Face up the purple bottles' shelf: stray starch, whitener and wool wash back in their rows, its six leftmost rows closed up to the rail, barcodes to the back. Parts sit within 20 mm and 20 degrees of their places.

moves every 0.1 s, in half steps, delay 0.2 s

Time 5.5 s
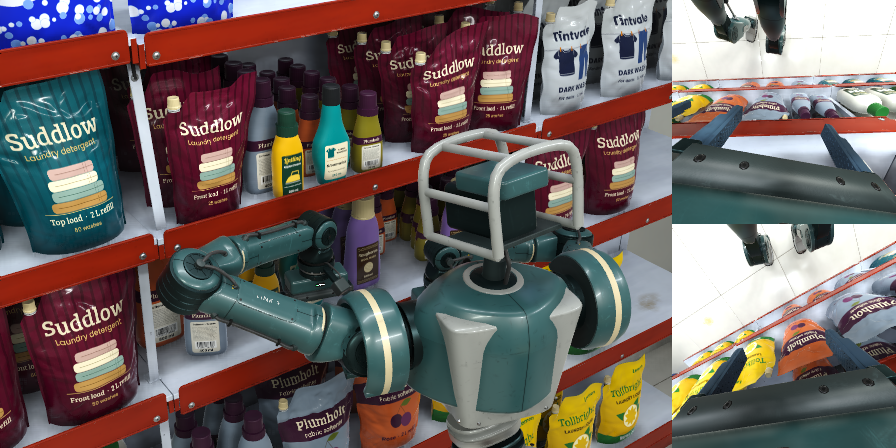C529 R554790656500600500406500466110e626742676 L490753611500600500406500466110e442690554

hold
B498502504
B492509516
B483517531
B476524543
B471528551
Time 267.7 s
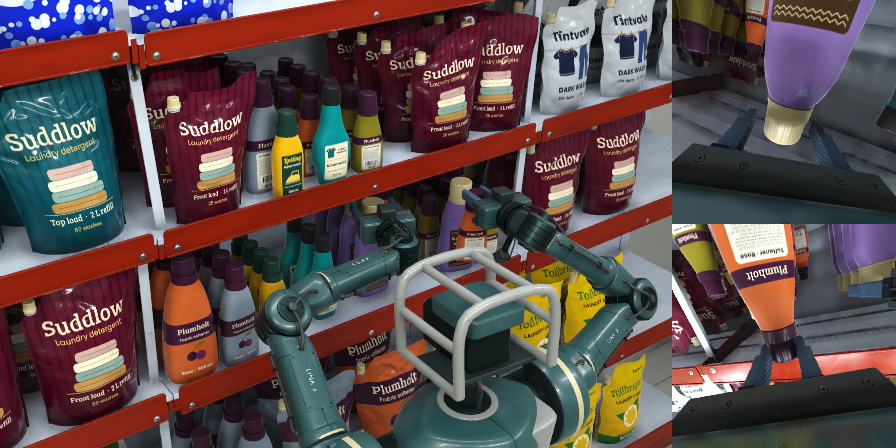C529 R570710677457506590410500457032e651753642 L519721682475500597403500475073e477723578

hold
hold
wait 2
R486504497501498503500 L502500483e498490492
R470508492501494503500 L505500462e489482483
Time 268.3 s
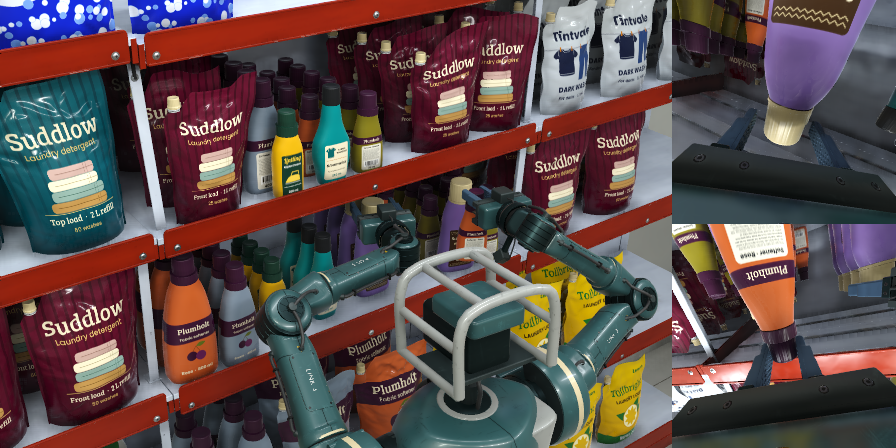C529 R570710677457506590410500457032e651753642 L519721682475500597403500475073e477723578

R442516484500488500500 L500498429500498500500e474476468
R421522477500484500500 L489500400500494500500e462474454
R399528472500478500500 L468498384500492500500e449476440
R389532469500476500500e452480528 L449498382498490499500e440480430
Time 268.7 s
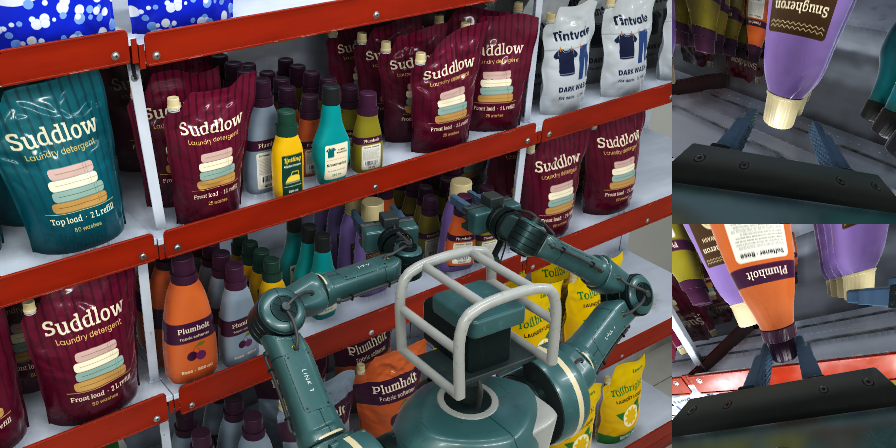C529 R559713674450505587413499450032e646751645 L519721668473500596404500473073e472719571

R386534467500474500500e445480529 L429498390498488499500e433486422
R386534467500474500500e439484532 L416498396500486500500e432496417
R391534469500474500500e435490530 L406498402500486500500e430506411
R399530472503476499500e436494529 L402498405500486500500e433514406
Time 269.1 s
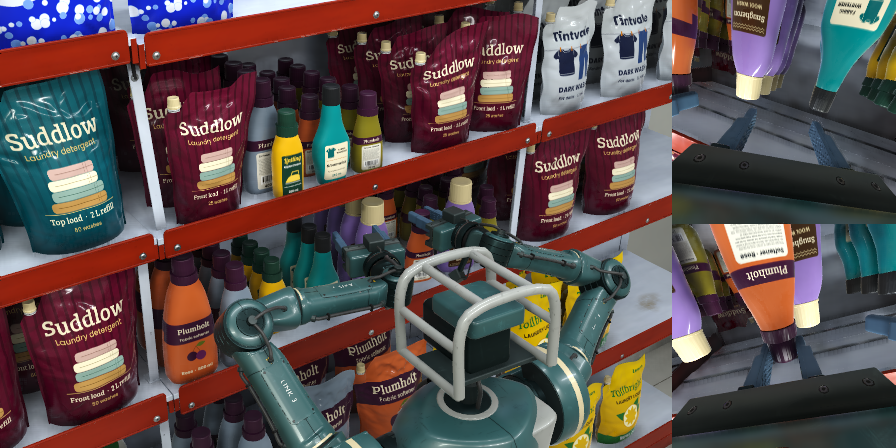C529 R535720667435505576424499435032e634747652 L505720645466500594406500466073e458716555

R416524474502480501500e444496524 L401498406498486499500e436522401
R434520479500486500500 L401498406498486499500e442530395
R455514486500490500500 L401498406501484498500e447540389
R473508492500494500500 L402498405500484500500e456550386
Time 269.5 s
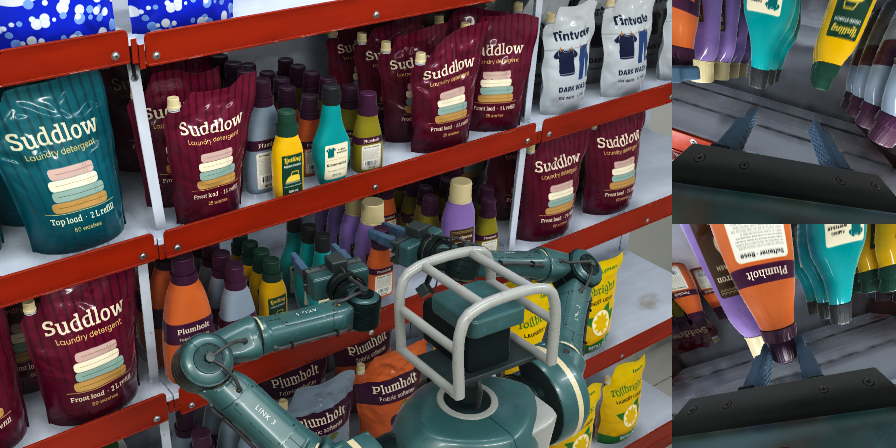C529 R516726662425505566434500425032e622746657 L484720625457500590410500457073e444721534

R489502496500496500500 L403498407500486500500e461562385
L406498409500486500500e471568388
L418500420500488500500e483568403
L435498436500490500500e492558423
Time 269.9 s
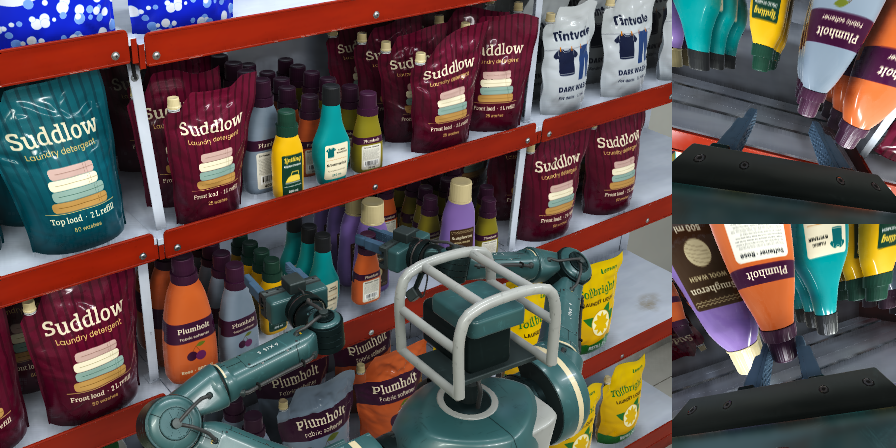C529 R513727660423505563437500423032e620746658 L464719605448500585415500448073e436733510

L455498457
L472500473498496499500
L486500488
L495500497500498500500
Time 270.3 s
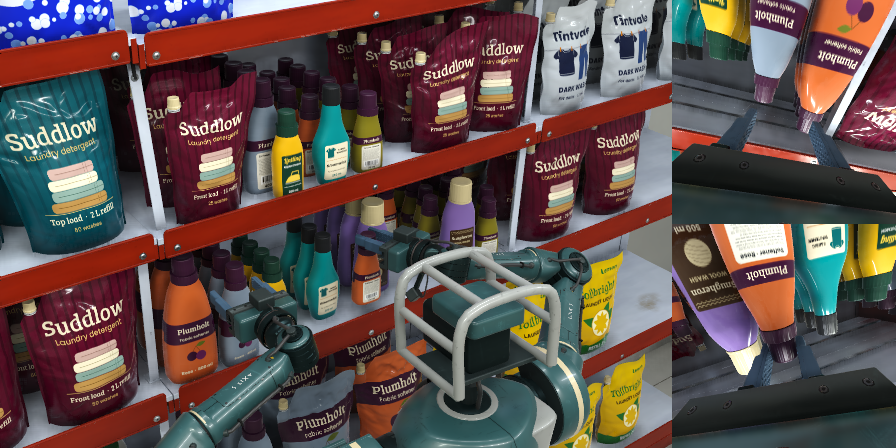C529 R513727660423505563437500423032e620747658 L453719595444500583417500444073e435743497

L500500500
hold
R500502500
R502510501
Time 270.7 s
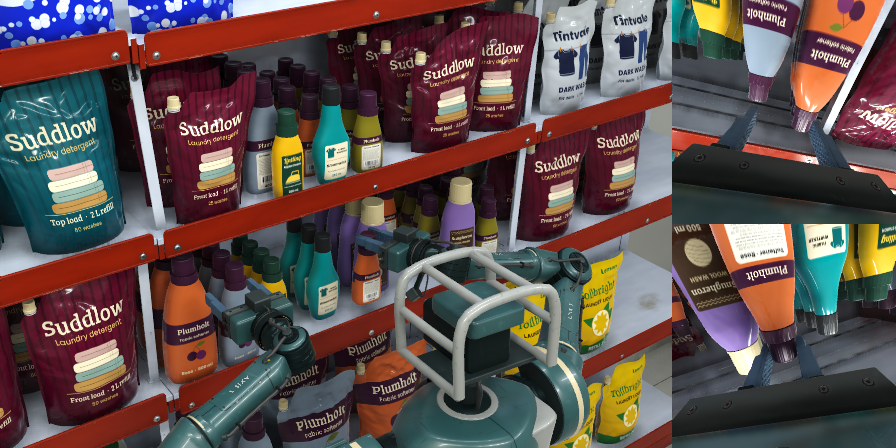C529 R513727660423505563436500423032e620747658 L453719594443500582418500443073e435744497

R502520501
R502526501
R502528501
R501522498
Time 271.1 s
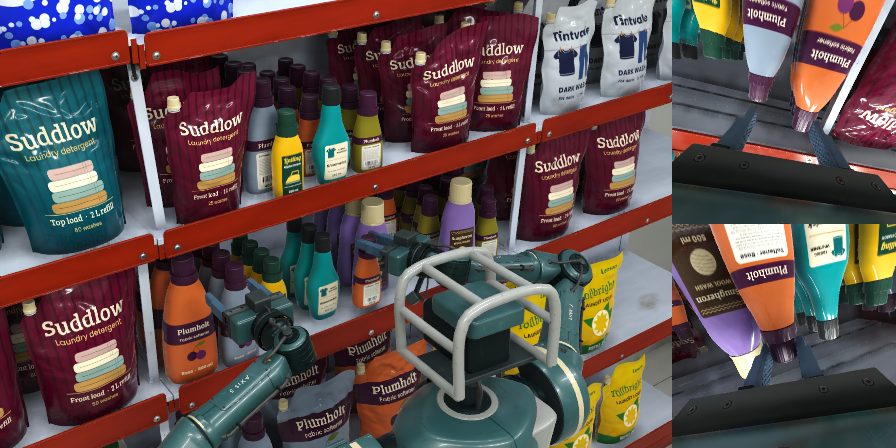C529 R513731661423505563436500423032e620749658 L453719594443500582418500443073e435744497

R500514500
R500506500
R500502500501500498531
hold
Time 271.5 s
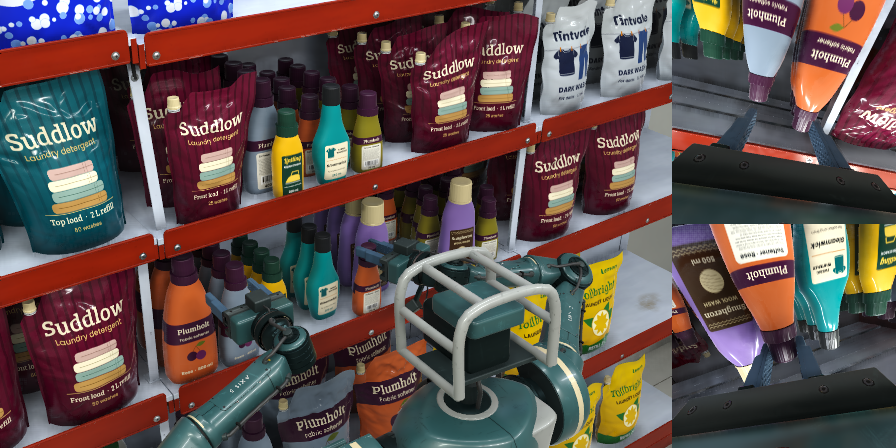C529 R513734660423505563437500423032e621750658 L453719594443500582418500443073e435744497

R500500500500500500500
R500500500
hold
hold
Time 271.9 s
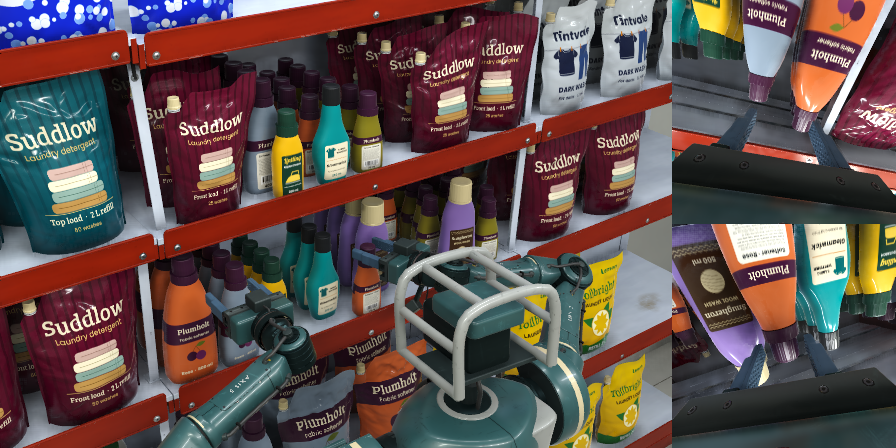C529 R513735660423505563437500423063e621750658 L453719594443500582418500443073e435744497

hold
hold
R513500489 L510500506501506498500
R528500479 L525498512499514497500
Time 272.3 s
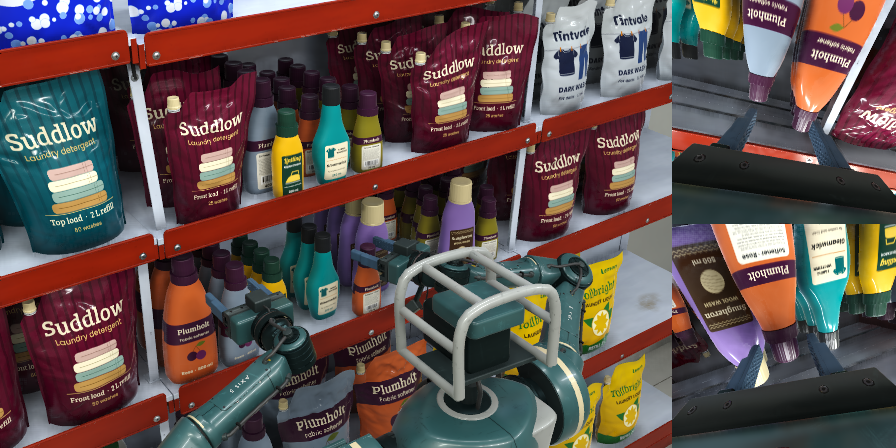C529 R513735660423505563437500423063e621750658 L453719594443500582418500443073e435744497

R535498474 L547498522498530499500
R537498479500502500500 L569500532496544500494
R542494503500506500500e539496483 L590502540494556499500
R554488530500512500494 L609500547494566499500
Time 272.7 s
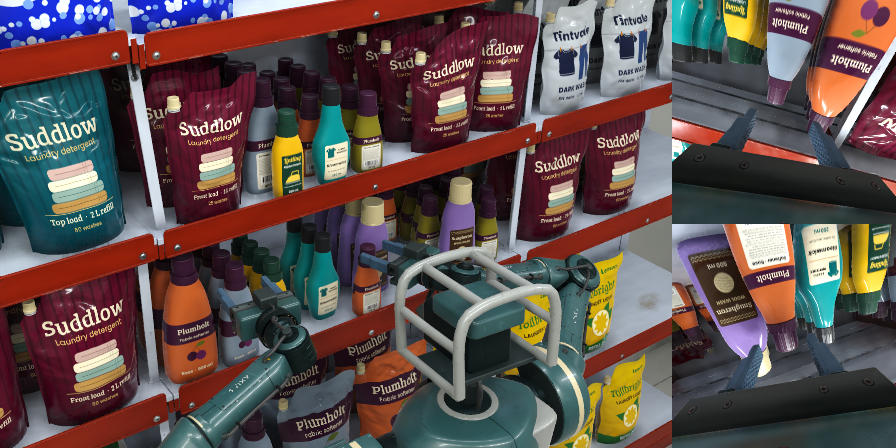C529 R520734656423505564436500423063e626750657 L462719599461503592408500461072e435744497

R571482558500520500500 L615498548496572500500e495498518
R584478576500524500500 L615498548496572500500e495490529
R575480592500524500500 L614498545495572502500e494484547
R555486603500522500500 L614500545495570502500e493482567
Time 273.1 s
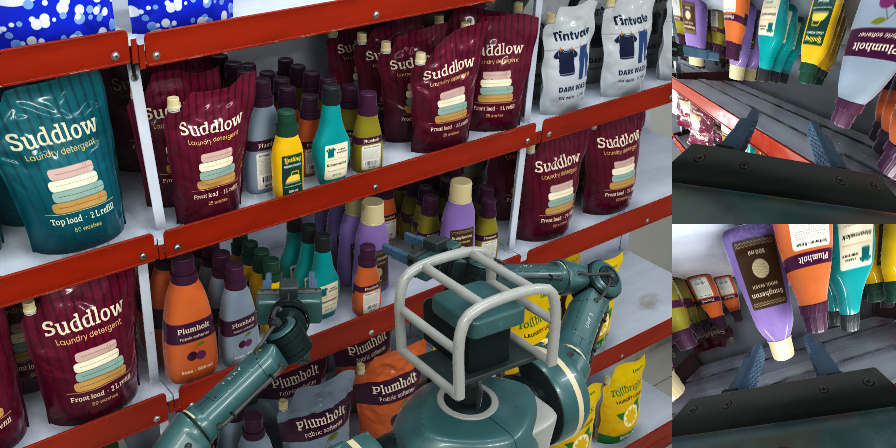C529 R534731667432505573427500432057e638753651 L486719609509508599400500509067e434743501

R520496612498518499500 L605500542496566503500
R489502615500512500500 L593500538496560503500
R459512615500508500500 L578500532496550503500
R438516612e440498533 L562500525497540501500
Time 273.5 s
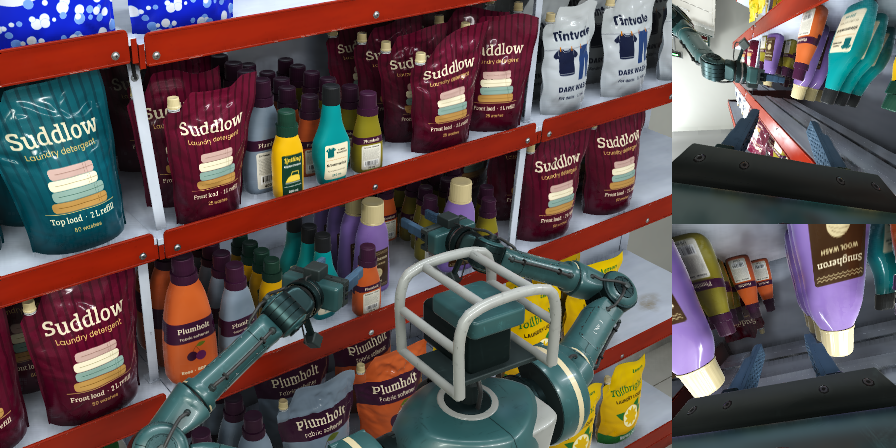C529 R540729690442505581419500442057e641756650 L508720617554512583416500554067e432741518

R430518610500506500500e428494535 L540500515499526502500
R434518607502508501500e424500534 L523500508500516500500
R450516591502514501500e428498527 L512500502500508500500
R468512574500518500500
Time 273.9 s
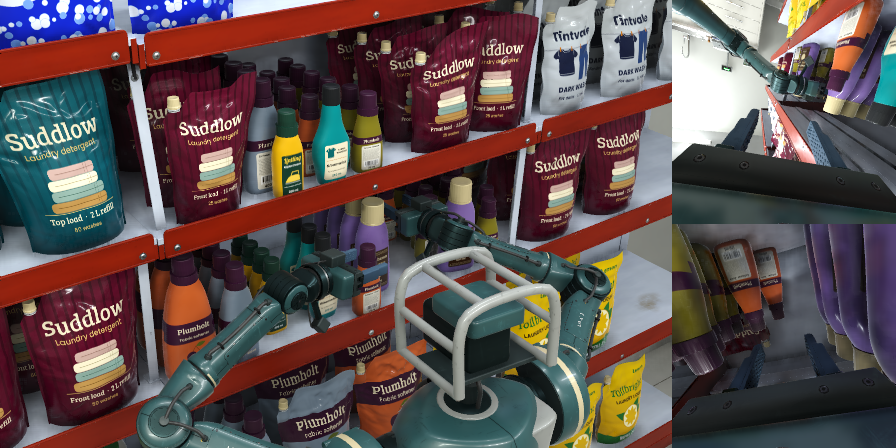C529 R526733714446505584416500446057e626756658 L518720621570514570430501571067e432744532

R487504548500518500500
R498502524500514500500
R502500508
hold
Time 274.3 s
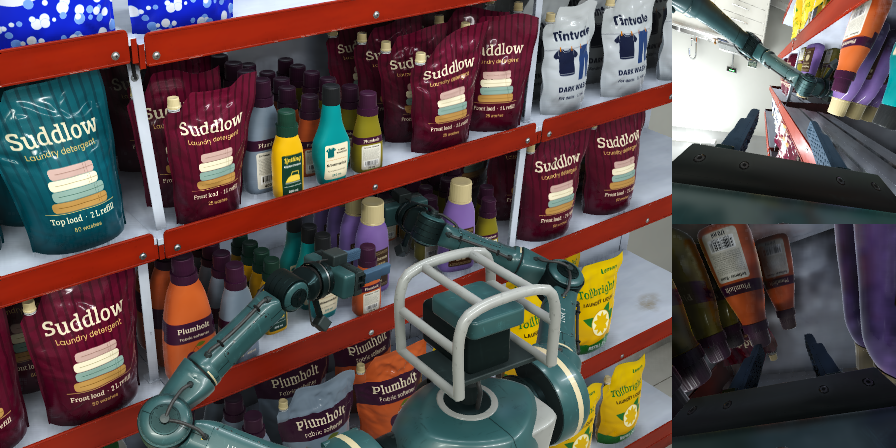C529 R523734725457505590410500456057e617755660 L518720621571514569431501572067e432744533

hold
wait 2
R503502506500508500500
R511502513500516500500
R518502521500526500500
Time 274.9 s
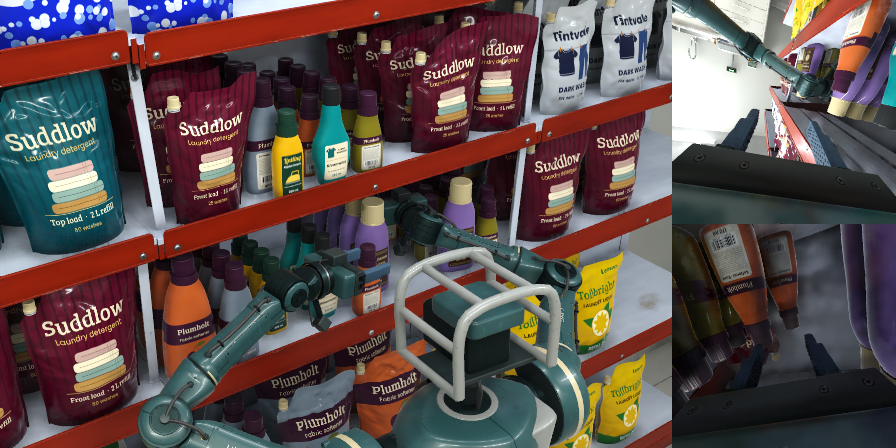C529 R523734726458505590409500458057e616755661 L518720621571514569431501572067e432744533

R523500529500532500500
R518500533500528500500
R511500534500520500500
R502502538500512500500
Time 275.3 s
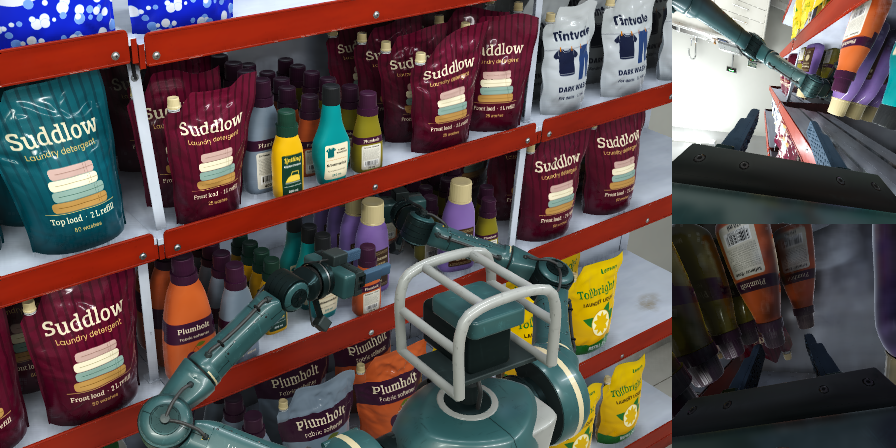C529 R527734731476505597403500476057e610754662 L518720621571514569430501572067e432744533

R496500541500506500500
R496500532
R497498519
R498500508
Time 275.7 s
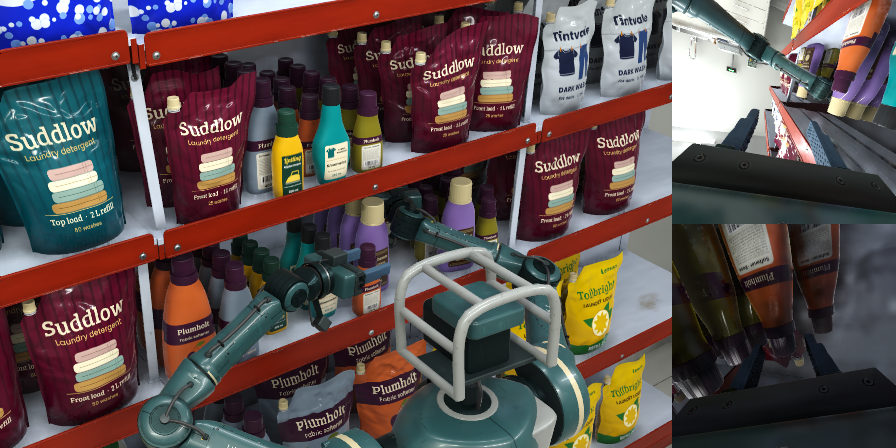C529 R527735739484506599401500484057e604754662 L518720621571514569430501572067e432744533

R499500502
hold
R500498500502500501460
R500498500502500501460
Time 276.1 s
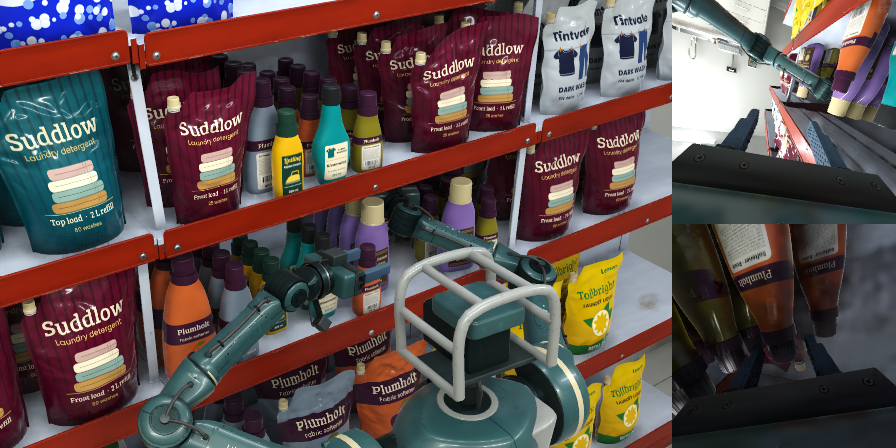C529 R527735741484505598401500484057e604754662 L518720621571514569430501572067e432744533

R500500500500500500460
R500500500500500500460
R500500500500500500467
hold
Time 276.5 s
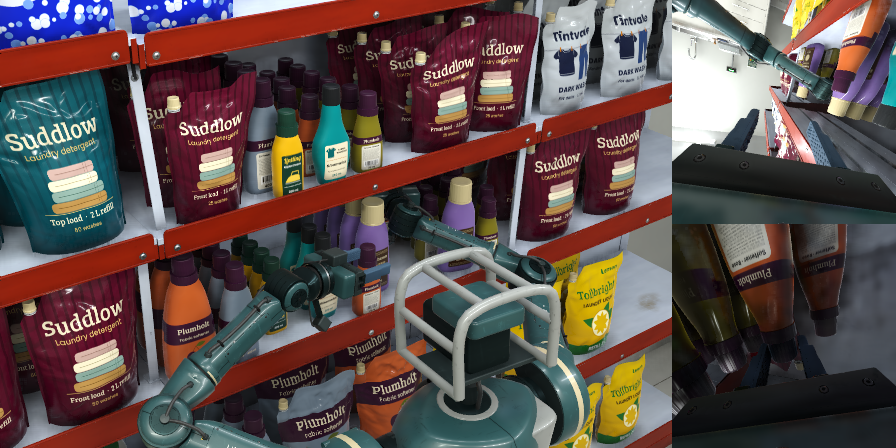C529 R527735741484505599401500484033e604754662 L518720621571514569431501572067e432744533

hold
hold
R498486499500498500500
R494474494500492500500e506484497
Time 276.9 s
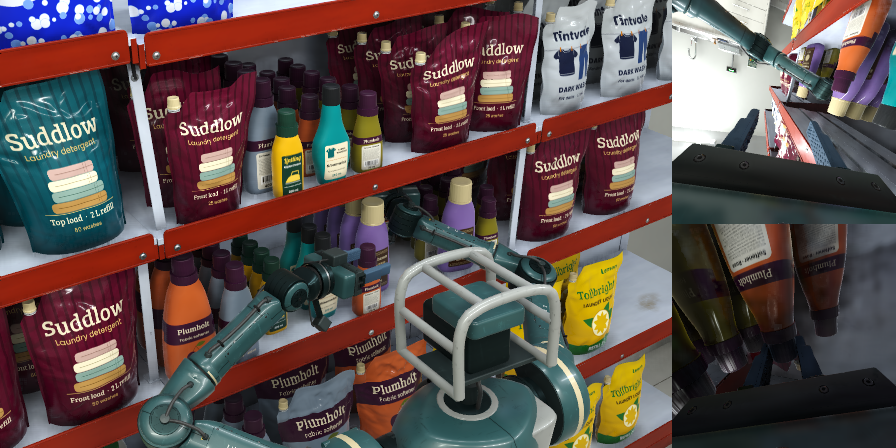C529 R527735741484505599401500484032e604754662 L518720621571514569431501572067e432744533

R485464482500480500500
R477468471500468500500
R473478462500460500500
R475490454500456500500
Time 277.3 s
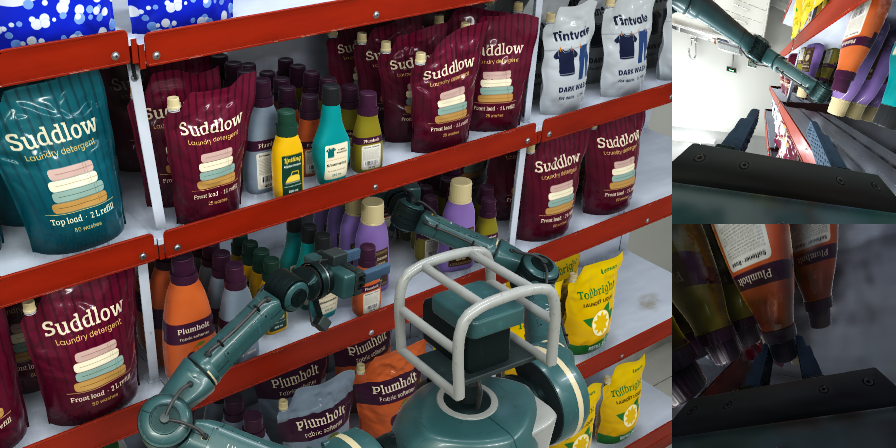C529 R525730738474505596404500474032e607752661 L518720621571514569431501572067e432744533

R491496442502462501500
R514498430502474501500e565504486
R539498414500484500500
R554496398500488500500
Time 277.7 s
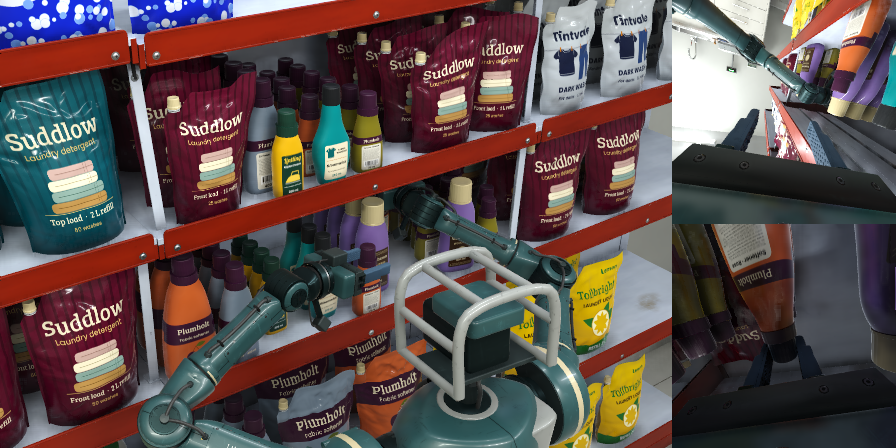C529 R521728727448505585415500448032e619754660 L518720621571514569431501572067e432744533

R558496388500486500500
R547496382500480500500
R528494376500466500500e575508459
R510494371500454500500e569508458
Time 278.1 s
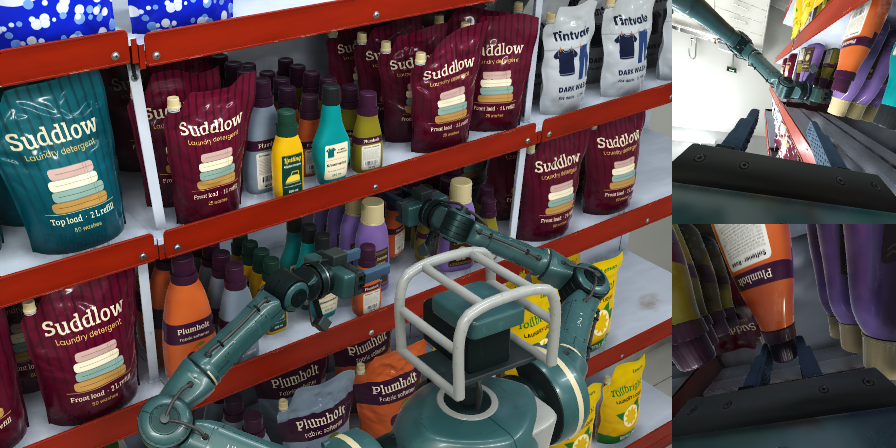C529 R532727705439505579421500439032e636756653 L519720621571514569431501572067e432744533

R492492370501442498500
R479492372501434498500
R471490374500430500500
R470490376500430500500
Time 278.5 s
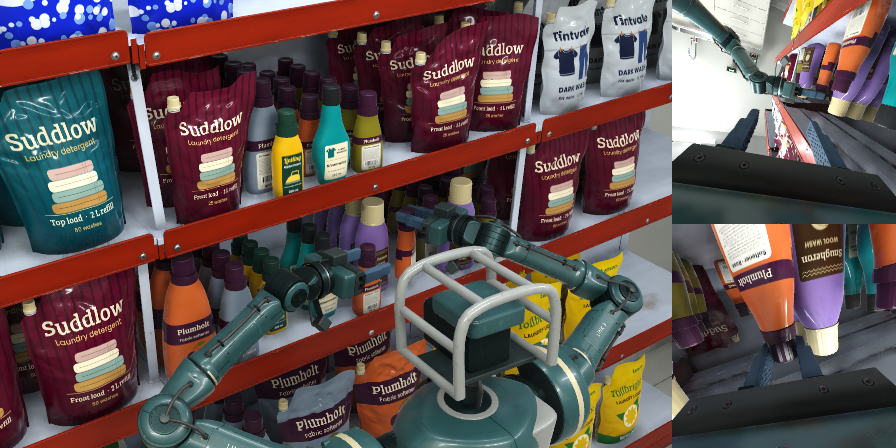C529 R533726678415506552448500415032e648758646 L519720621571514569431501572067e432744533

R472488377500430500500
R471488379502432501500
R473488387501436503500
R477490398499442502500
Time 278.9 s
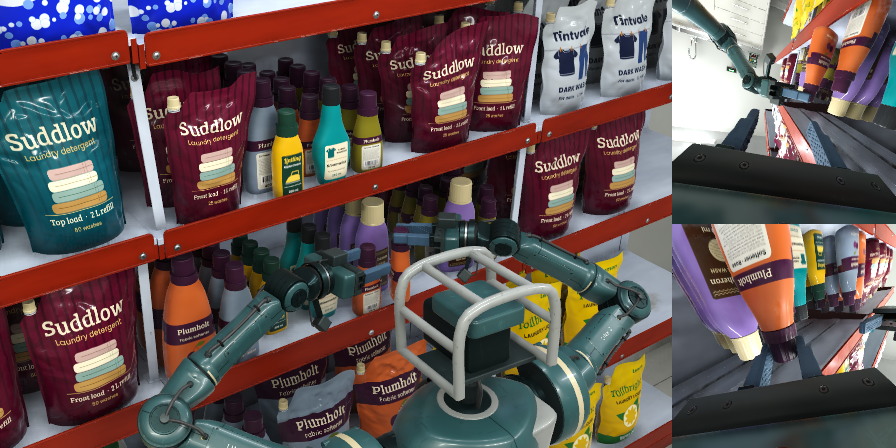C529 R528724652400506504496500400032e647759647 L518720621571514569431501572067e432744533

R482492417500452500500e457500529
R487494436500462500500
R492494457500474500500
R494496474500484500500
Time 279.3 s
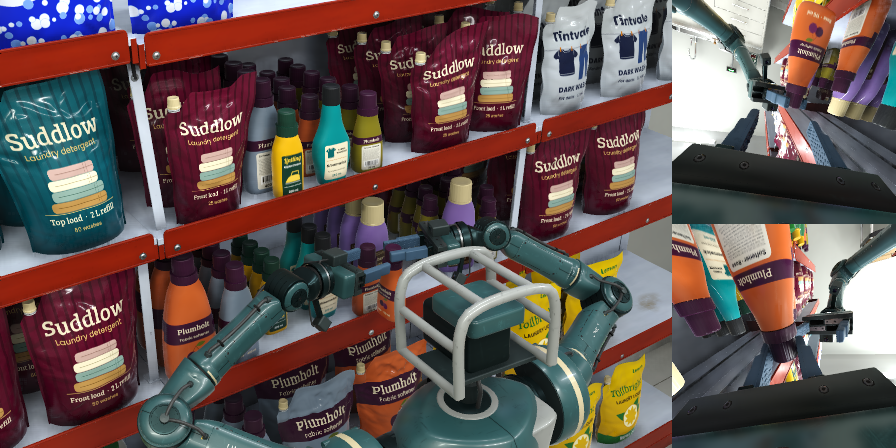C529 R523722632406505466534500406032e638759652 L518720621571514569430501572067e432744533

R498498487
hold
hold
hold
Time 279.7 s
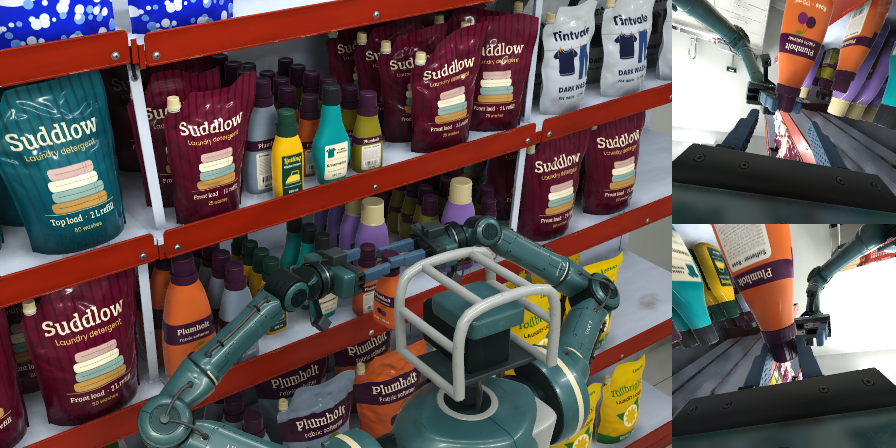C529 R522722627410505457543500410032e635760654 L518720621571514569431501572067e432744533

L506514506502500501500
L513530514
L525544525500502500500e504498518
L533548535
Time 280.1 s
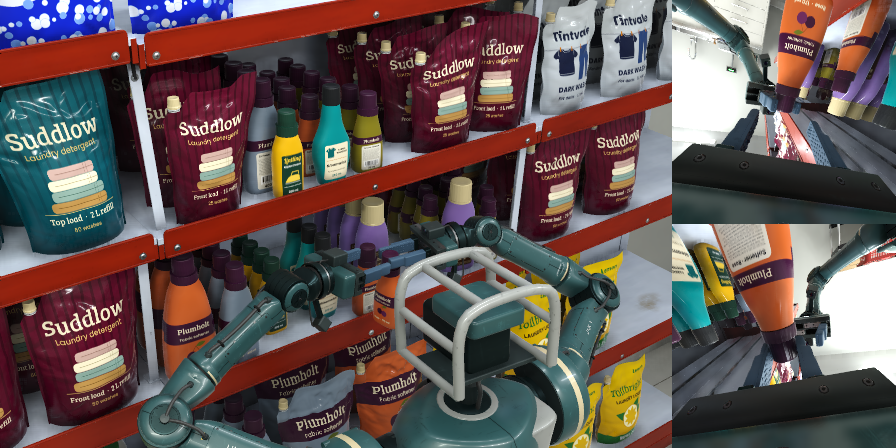C529 R523722627410505457543500410032e635760654 L519722622571514569431500572067e432744534

L537536536
L533520532
L524508522
L515504515
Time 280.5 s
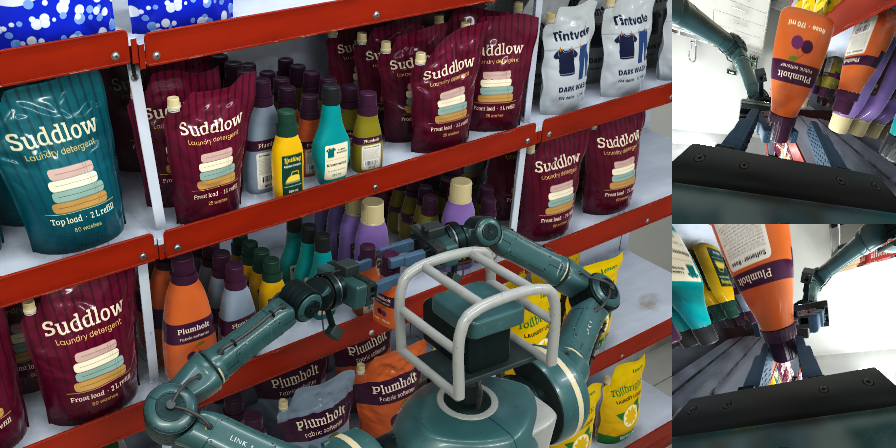C529 R523722627410505457543500410032e635760654 L526730628572514568431500573067e435742541

hold
hold
hold
L500498500500500500460
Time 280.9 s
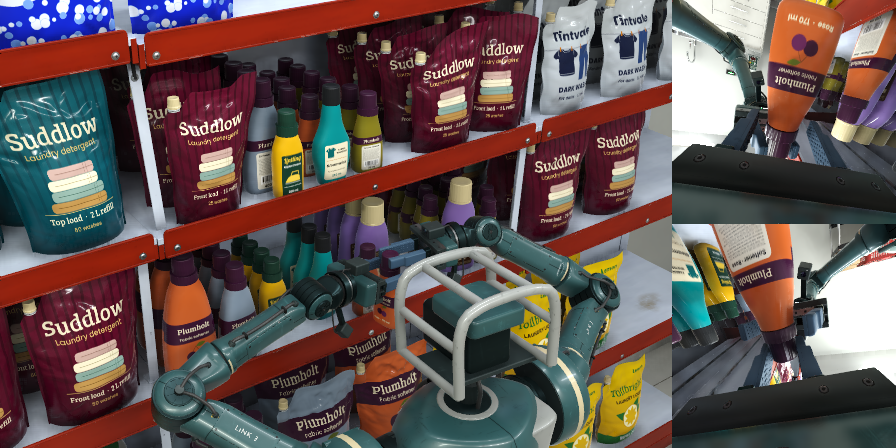C529 R523722627410505457543500410032e635760654 L529731631572514568431500573067e436740543

L500500500500502500460
L500500500500502500460
L500500500500500500460
L501500498500500500460
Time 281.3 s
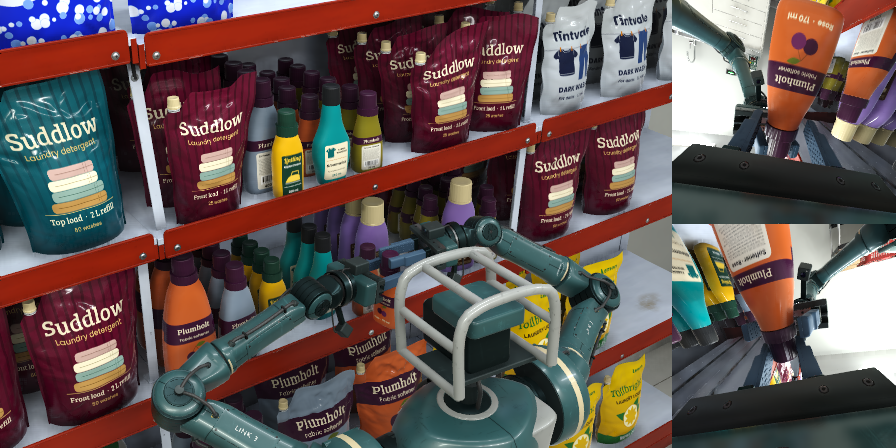C529 R523722627410505457543500410032e636760654 L529731631572514568432500573049e436741543

R501500498 L499500502500498500490
L499500502500498500490
L499500502500500500490
hold
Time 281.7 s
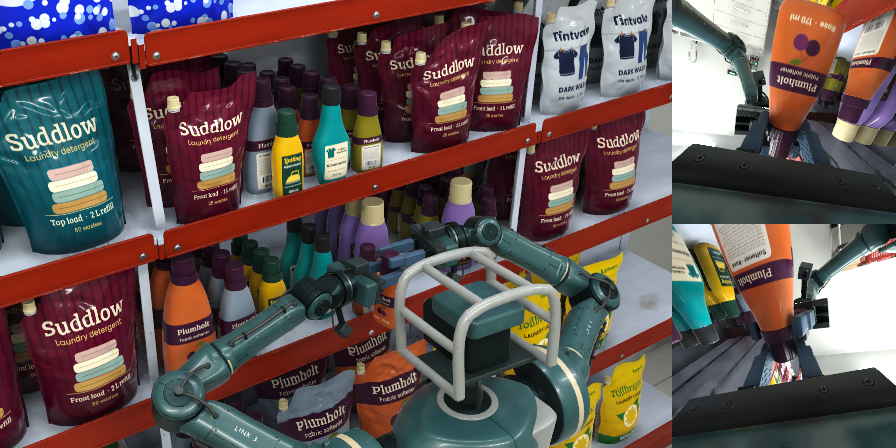C529 R522722627410505457543500410032e635760654 L529731631572514568432500573040e436740543

hold
hold
hold
Le500504504
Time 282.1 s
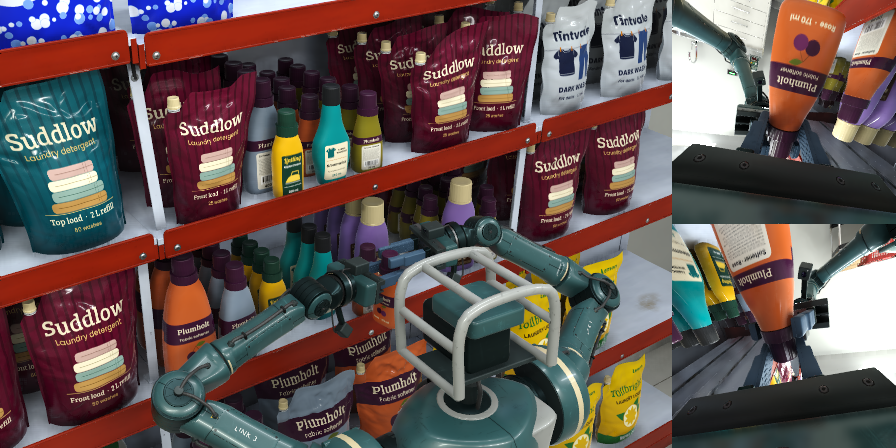C529 R522722627410505457543500410032e635760654 L529731631573514567432500573040e436741543

Le496526516
L500502500e495548529
L499502502499500502500e496560537
L499502502e502562542
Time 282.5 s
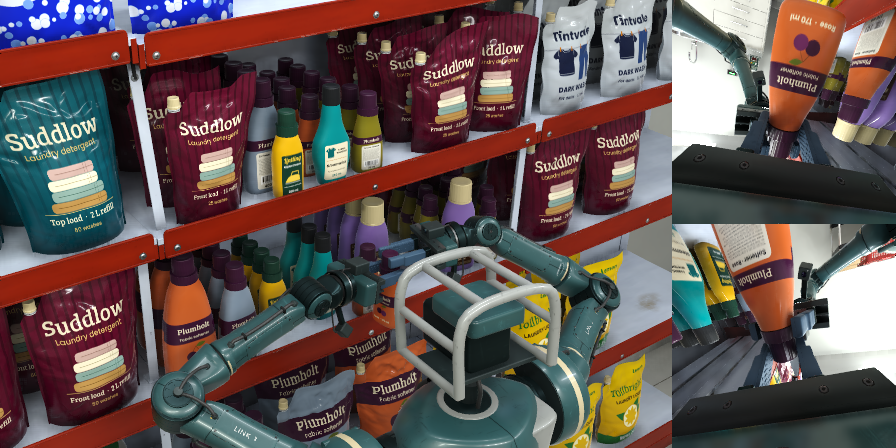C529 R522722627410505457543500410032e636760654 L529731631572514568432500573040e435746546

Le505568544
L502504501e510568544
Le517572548
Re500500500 Le525570550
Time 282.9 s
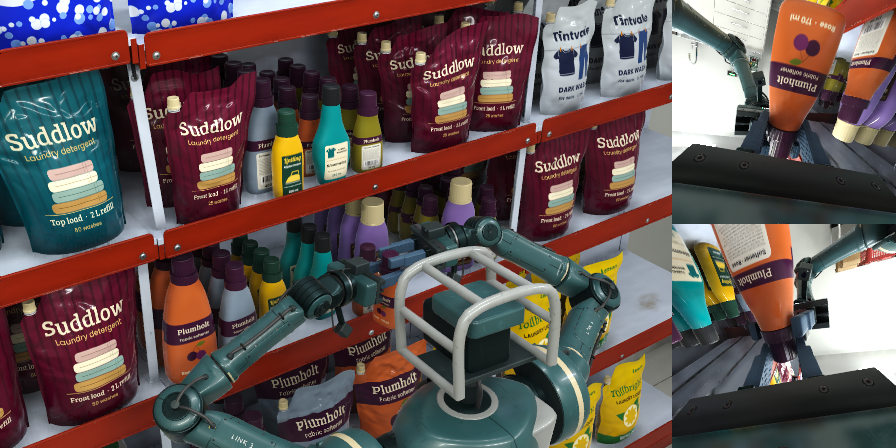C529 R522722627410505457543500410032e636760654 L529730631572514568432500573040e436760555

Le533570552
L501504503e525550537
hold
hold
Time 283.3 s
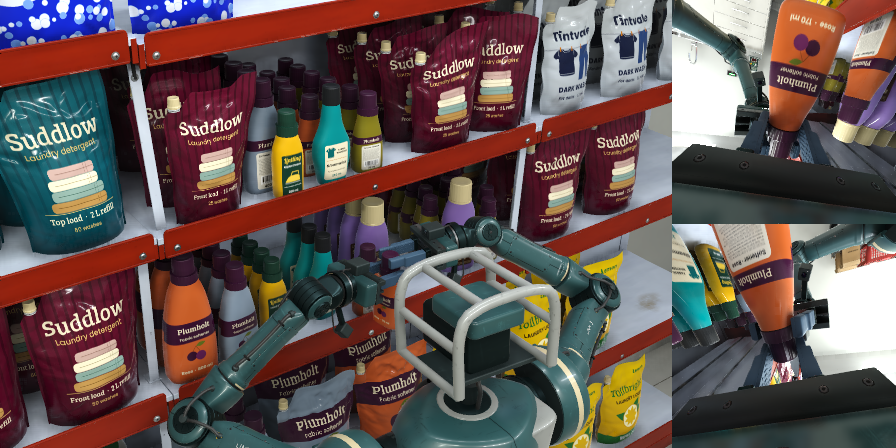C529 R523722627410506457543500410032e636759654 L529730631572513568432500573040e441773564

hold
hold
R501498498499500502532
hold
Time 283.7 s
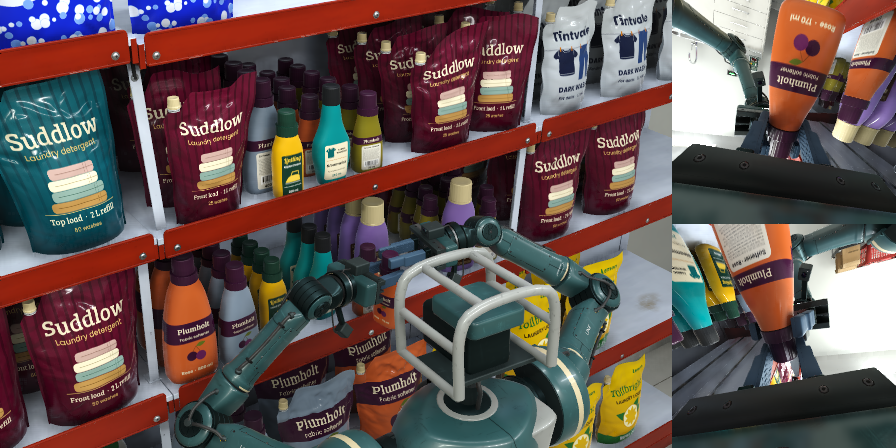C529 R523722627410506457543500410032e636760654 L529730631572513568432500573040e441773565

hold
L501498498
hold
hold
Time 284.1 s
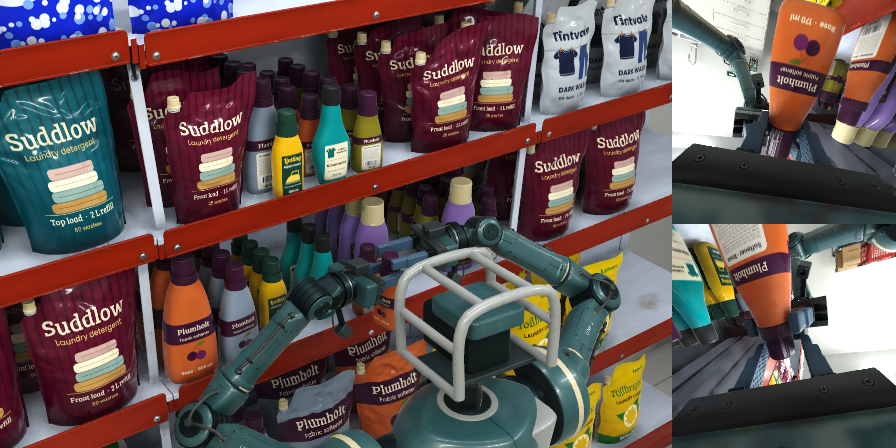C529 R523722627410505457543500410056e636760654 L529731631572514568431500573040e441773565

hold
hold
R514500508 L491490491
R530500521500502500500 L479482479500498500500
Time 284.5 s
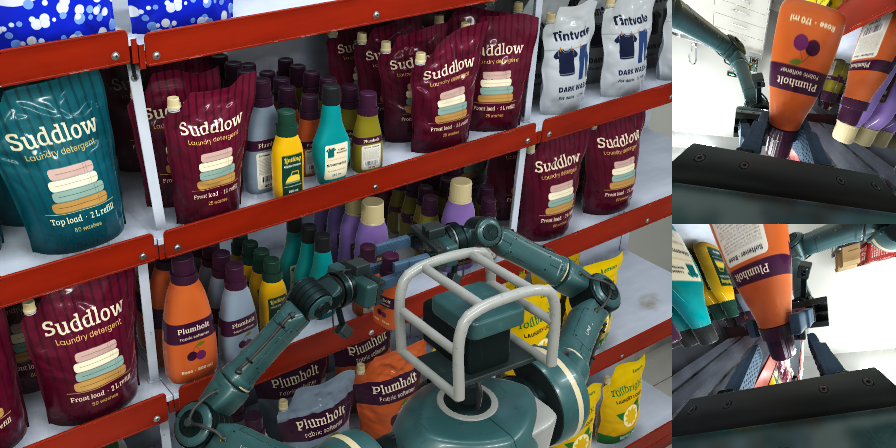C529 R523722627410505457543500410064e636760654 L529731631572514568432500573040e441773565

R547500542500512500500 L458472468500492500500
R556504563500524500497 L440466464500482500500
R550508587500540500500 L427470471500470500500
R536510604500554500500 L423484482500458500500
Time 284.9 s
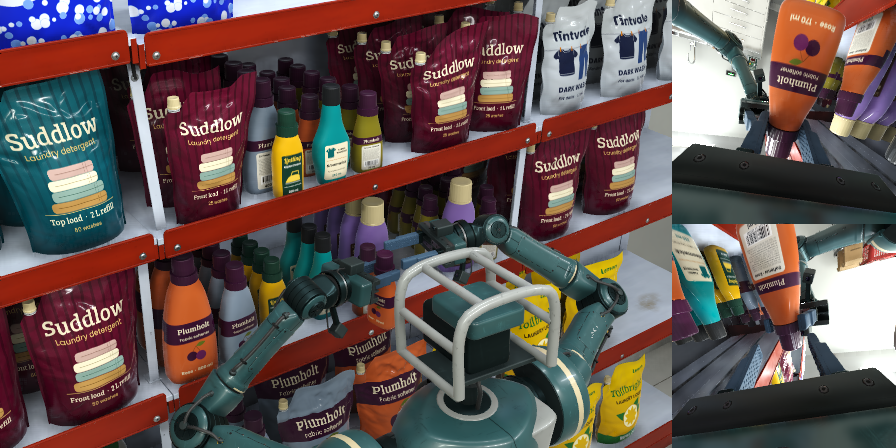C529 R530722634407505463537500407064e645763648 L522727626569514571428500570040e437770558

R520512609500562500500 L425500500500450500500
R509512603500564500500e525492475 L430510511500444500500
R504512596500560500500 L437516518500444500500
R502510592500558500500 L441518520500446500500
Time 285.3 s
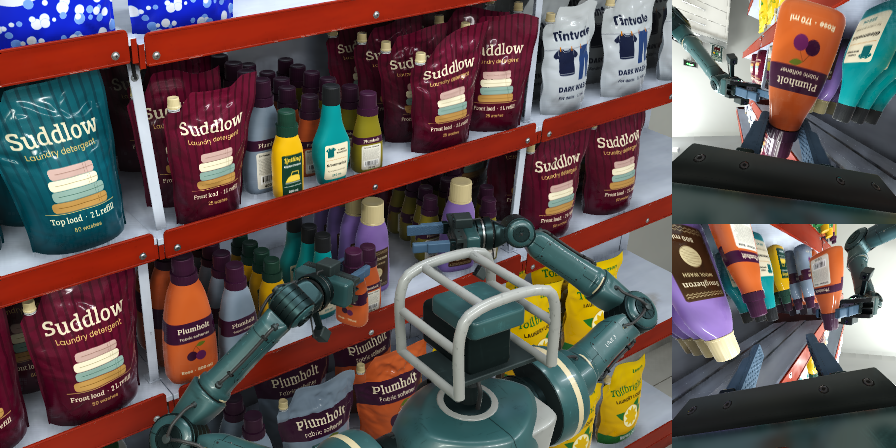C529 R536724655400505502498500400061e654763641 L506724624543514589410500544040e432765548

R500512591498558499500 L443520521500446500500
R501510597500562500500 L440520522500442500500
R503510602499566502500 L438522521500440500500
R498510611501568503500 L438522521500440500500
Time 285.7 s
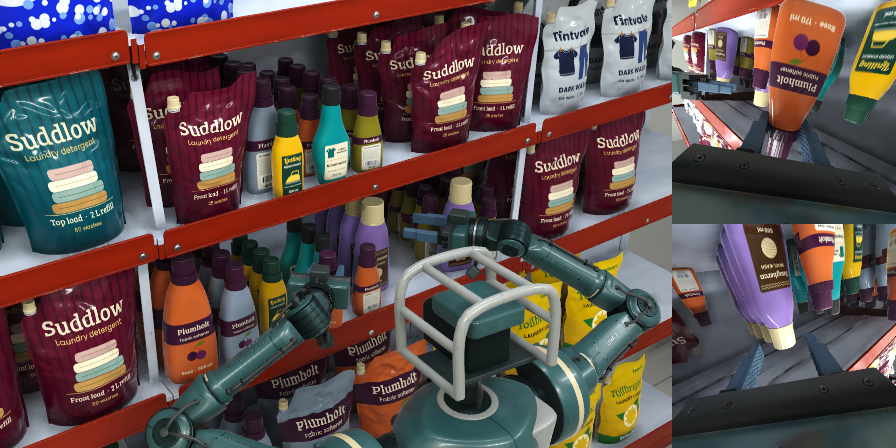C529 R537727675410506543457500410061e651761644 L494728628504514599400500504040e433760549

R490512622501566503500e420484554 L441522520500442500500
R476516626500556500500e409484553 L449520518498450499500
R463516626500546500500e402488549 L460516514498460499500
R447518621500532500500e399494542 L473510508500474500500
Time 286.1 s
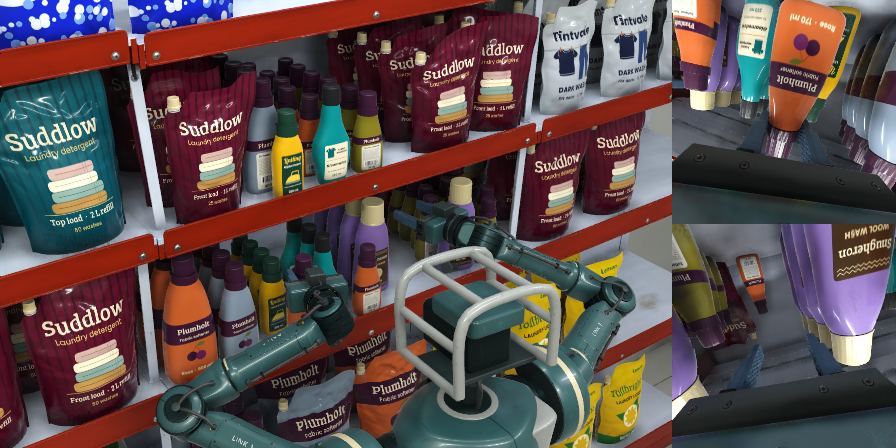C529 R536729700439504579421500439061e635758654 L481733632462513592407500462040e438755558

R440518613500520500500e405494532 L484504505500484500500
R442516596500510500500 L493502501500492500500
R448512577
R460510551500502500500
